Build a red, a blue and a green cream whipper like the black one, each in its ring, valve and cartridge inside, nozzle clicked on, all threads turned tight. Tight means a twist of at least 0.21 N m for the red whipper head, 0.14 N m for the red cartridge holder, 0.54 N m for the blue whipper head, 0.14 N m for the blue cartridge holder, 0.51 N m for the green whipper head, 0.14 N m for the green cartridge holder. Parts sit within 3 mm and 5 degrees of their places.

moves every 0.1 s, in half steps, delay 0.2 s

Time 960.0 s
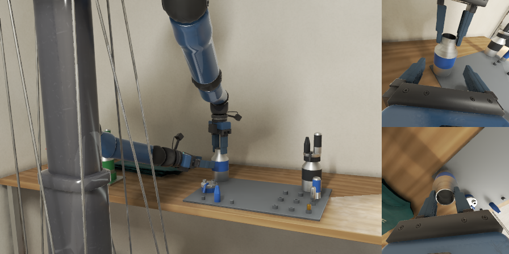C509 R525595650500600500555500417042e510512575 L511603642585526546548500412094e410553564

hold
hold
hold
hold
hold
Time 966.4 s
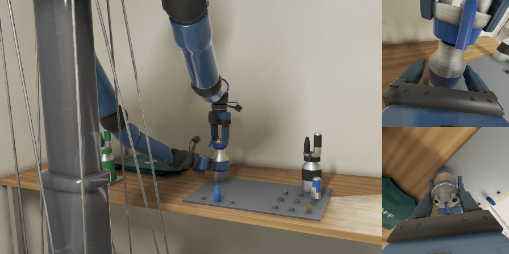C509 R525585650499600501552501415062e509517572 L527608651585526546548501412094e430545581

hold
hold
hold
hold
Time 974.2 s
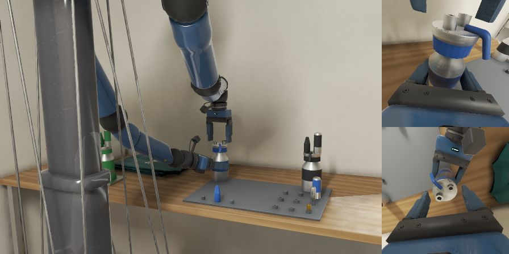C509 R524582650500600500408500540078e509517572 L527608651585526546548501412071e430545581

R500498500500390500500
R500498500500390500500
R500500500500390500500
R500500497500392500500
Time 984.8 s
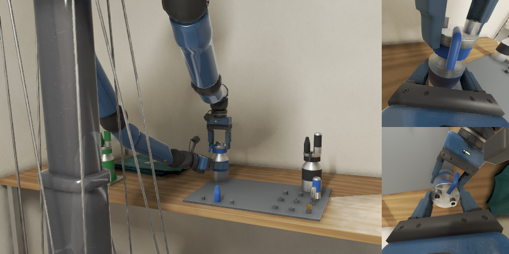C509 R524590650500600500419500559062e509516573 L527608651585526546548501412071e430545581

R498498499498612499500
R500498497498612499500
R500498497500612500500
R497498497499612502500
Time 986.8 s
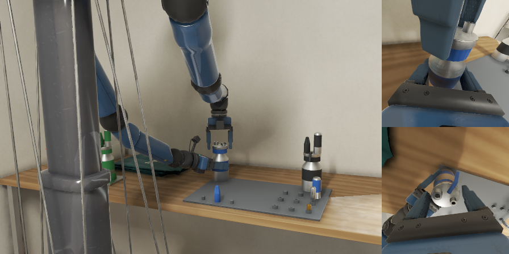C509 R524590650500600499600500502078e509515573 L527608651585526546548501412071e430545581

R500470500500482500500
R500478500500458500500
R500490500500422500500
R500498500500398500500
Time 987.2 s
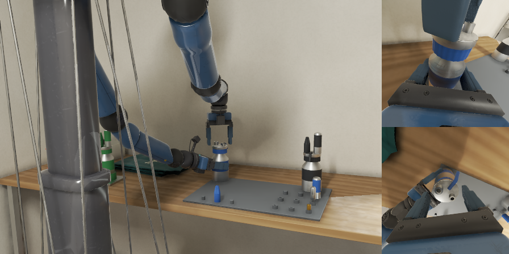C509 R524584650500600500599500516078e509517572 L527608651585526546548501412071e430545581

R500500500500390500500
R500500500500390500500
R501500498499390502500
R501500498499390502500
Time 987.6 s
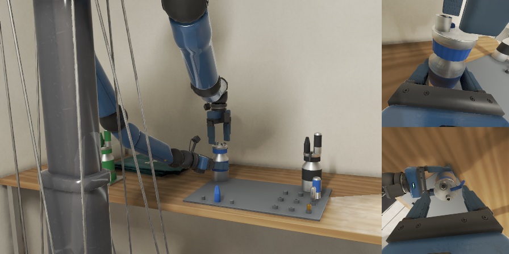C509 R524583650500600500560500580078e509517572 L527608651585526546548501412071e430545581

R500500500500390500500
R500500500500390500500
R500500500500390500500
R500500500500392500500
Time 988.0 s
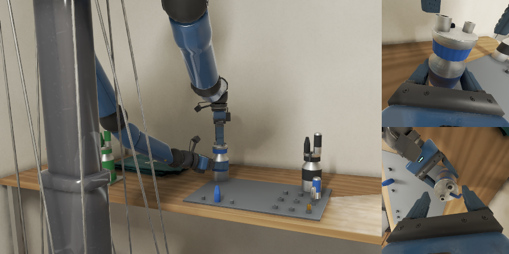C509 R524584650500600500481501598078e509517572 L527608651585526546548501412071e430545581

R500500500500390500500
R500500500500390500500
R500500500500390500500
R500500500500390500500
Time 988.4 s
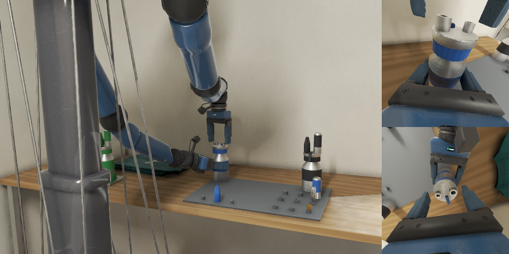C509 R524584650501600500410501543078e508518571 L527608651585526546548501412071e430545581

R500500500500392500500
R500498500500392500500
R502498501500390500500
R502500501500390500500
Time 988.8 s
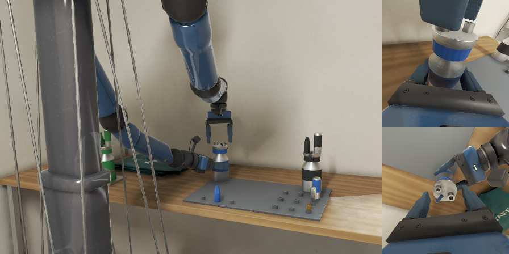C509 R524584650500600500404501472078e508518571 L527608651585526546548501412071e430545581

R500500500500390500500
R500500497500390500500
R501500498500390500500
R500508500500414500500
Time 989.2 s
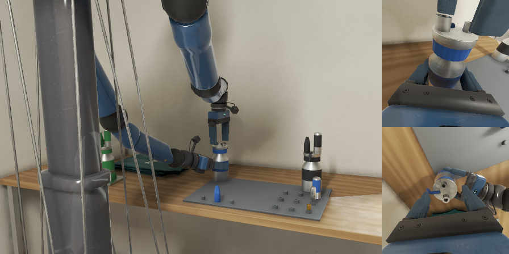C509 R524584650500600501456501410078e509518571 L527608651585526546548501412071e430545581

R500520500500452500500
R500530500500474500500
R502530501500480500500
R500520500500488500500
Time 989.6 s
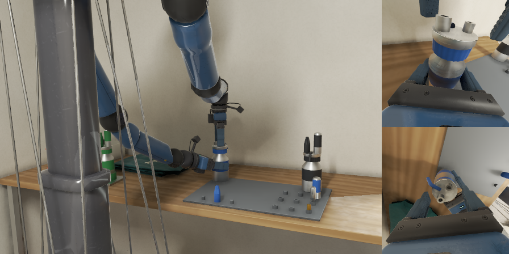C509 R524587650500600500508500400078e509517572 L527608651585526546548501412071e430545581

hold
R500502500
R500500500500500500500
R500500500500498500474
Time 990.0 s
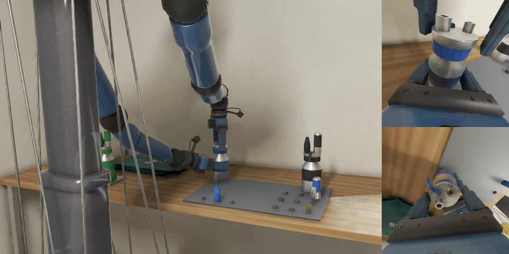C509 R524590650500600500516500401078e509516573 L527608651585526546548501412071e430545581

R500500500
hold
hold
hold
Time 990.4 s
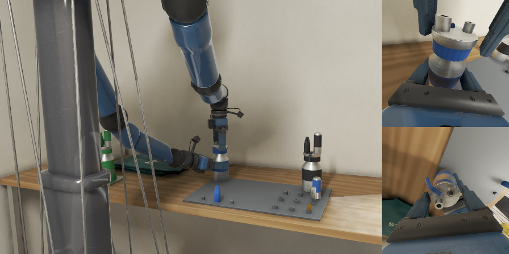C509 R524590650500600500517500401078e509516573 L527608651585526546548501412071e430545581

hold
R500500500500502500500
R500500500500530500500
R500500500501576498500
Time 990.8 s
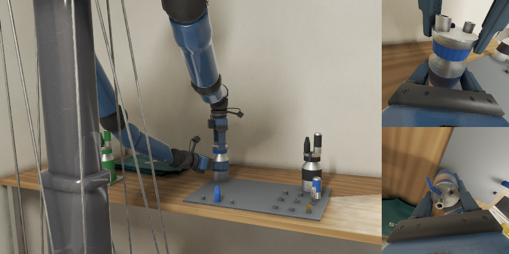C509 R524590650500600500516500401062e509516573 L527608651585526546548501412071e430545581

R502500501498604499500
R503500500498612499500
R501500498500614500500
R501500498500614500500
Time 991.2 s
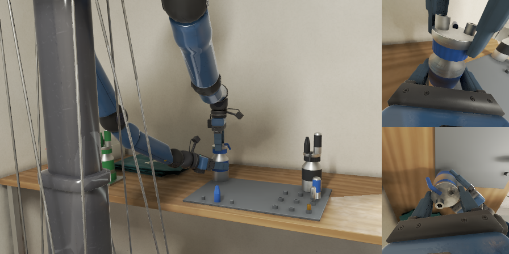C509 R524590650500600500459500409062e509515573 L527608651585526546548500412071e430545581

R501500498498612499500
R500500497498612499500
R500500497498614499500
R500500497500614500500
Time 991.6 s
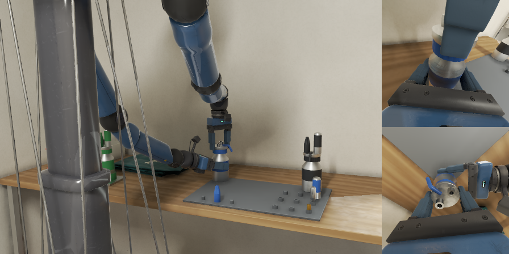C509 R525591650500600500402500481062e509515573 L527608651585526546548501412071e430545581

R500500497500614500500
R500500497500612500500
R498500499499612502500
R497500497499614502500
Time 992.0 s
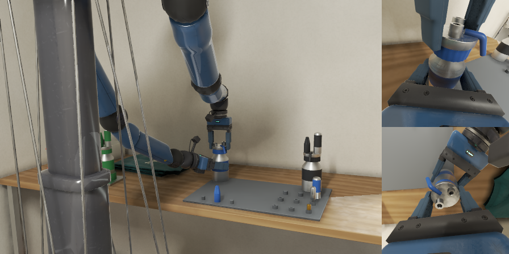C509 R525591650500600500416500554062e509515573 L527608651585526546548501412071e430545581

R497500497500600500500
R497500497500576500500
R497500500499558502500
R497500500499550502500
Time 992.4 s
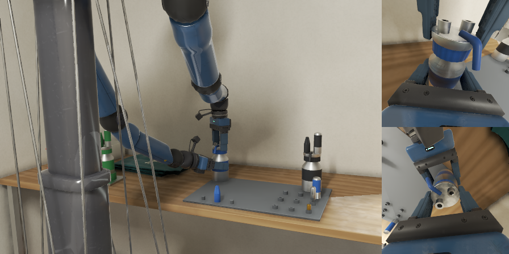C509 R525591650500600500477500597062e509515573 L527608651585526546548501412071e430545581

R497500500500546500500
R497500500500540500500
R497500500502532501500
R497500500500520503500
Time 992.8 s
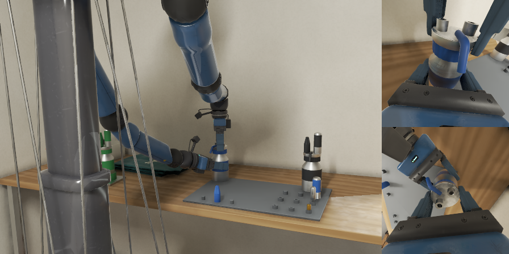C509 R525591650500600500511500599062e509515573 L527608651586526545546500411071e430545582

R497500503500514503500
R496500502500514503500
R496498502500512500500
R496498502500512500500
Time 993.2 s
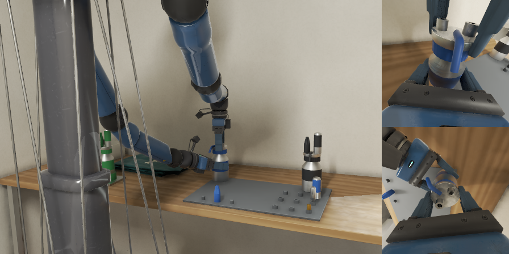C509 R525591650500600500522500598062e509515573 L527608651586526544546500411071e430545582

hold
R497500503500510503500
hold
hold
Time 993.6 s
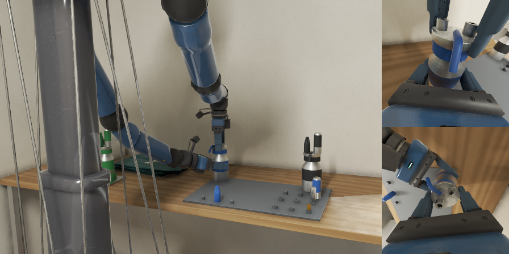C509 R525591649501600500523500597062e509515573 L527608651587526543544500410071e430545582

R502502501500500500500
hold
hold
hold
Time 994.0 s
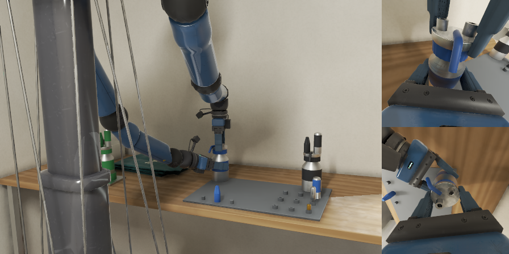C509 R525591650500600500522500598062e509515573 L528608651586526545546500411071e430545582

hold
R502500501500500500500
hold
hold
